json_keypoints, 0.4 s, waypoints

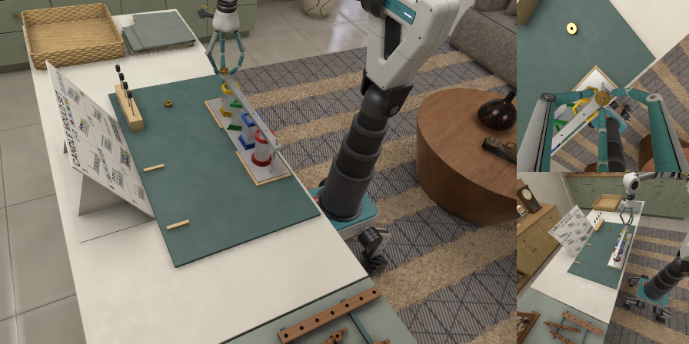R 409 -328 936, 0 1 -100, -97 -25 0, 40, tips 0 -27 200, 23 13 200, -23 13 200. Base. Camera 881 711 1664, -37 -58 -73, -89 44 10
{"arm": {"points": [409.1, -328.6, 1056.0, 437.9, -320.3, 936.0, 379.8, -335.5, 936.0], "thumb": [0.0, -26.7, 199.6], "index": [23.0, 13.1, 199.5], "middle": [-22.8, 12.8, 199.7]}, "base": [0.0, 0.0, 0.000]}

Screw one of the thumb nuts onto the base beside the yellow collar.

{"arm": {"points": [409.1, -328.1, 1055.7, 416.3, -299.1, 935.7, 401.9, -357.5, 935.7], "thumb": [0.0, -27.0, 199.6], "index": [22.8, 12.9, 199.5], "middle": [-22.9, 12.9, 199.7]}, "base": [0.0, 0.2, 0.000]}
